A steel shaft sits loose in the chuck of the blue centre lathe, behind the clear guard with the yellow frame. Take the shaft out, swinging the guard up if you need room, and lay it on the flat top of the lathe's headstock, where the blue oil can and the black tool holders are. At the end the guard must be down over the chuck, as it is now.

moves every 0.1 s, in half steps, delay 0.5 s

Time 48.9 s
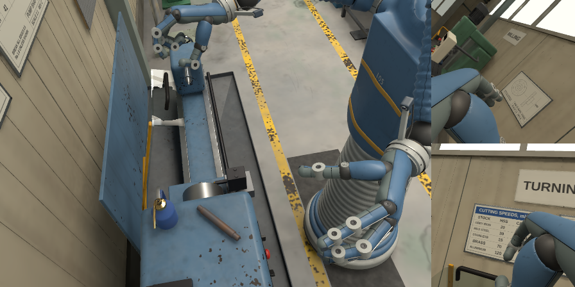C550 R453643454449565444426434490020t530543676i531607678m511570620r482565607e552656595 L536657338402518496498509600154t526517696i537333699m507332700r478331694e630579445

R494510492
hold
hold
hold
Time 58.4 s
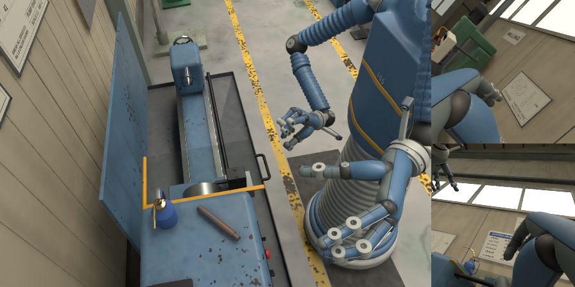C550 R544767474422519440479402497022t529541676i531608679m511570619r482564606e582751616 L536657338402518497498509600154t526517696i537333699m507332700r478331694e629579445

hold
hold
hold
hold
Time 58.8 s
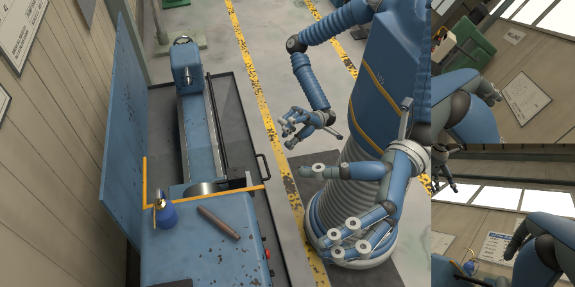C550 R544767474422518440480402497022t529541676i531608679m511570619r482564606e582751617 L536657338402518497498509600154t526517696i537333699m507332700r478331694e629580445

hold
hold
hold
hold
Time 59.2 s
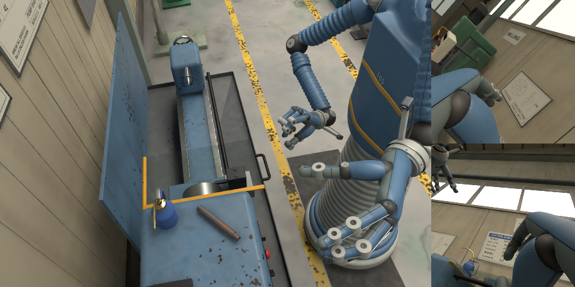C550 R544767474422518440480402497022t529541676i531608679m511570619r482564606e582751617 L536657338402518497498509600154t526517696i537333699m507332700r478331694e629580445

hold
hold
hold
hold
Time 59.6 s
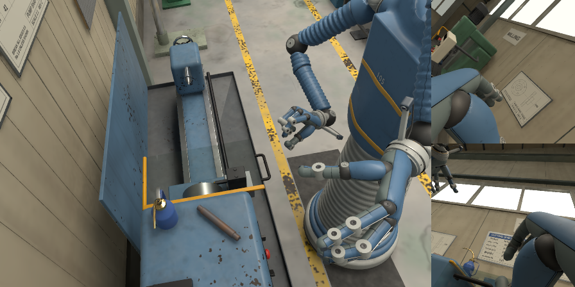C550 R544767474422518440480402497022t529541676i531608679m511570619r482564606e582751617 L536657338402518497498509600154t526517696i537333699m507332700r478331694e629580445

done
